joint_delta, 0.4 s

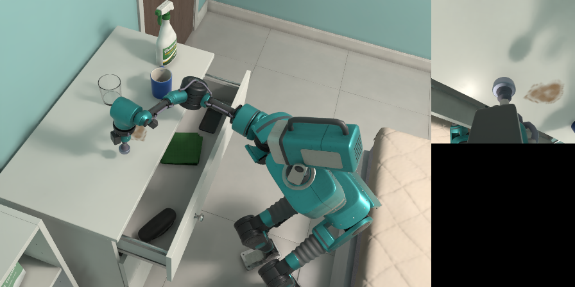R joints 131 61 -72 96 90 -108 28, 535 -363 264, 9 -2 -100, 11 -99 3, 0. Torso joints 228. Camera 709 462 1405, -32 -51 -80, -89 44 8

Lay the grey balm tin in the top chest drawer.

R478570529698578507464500 T504
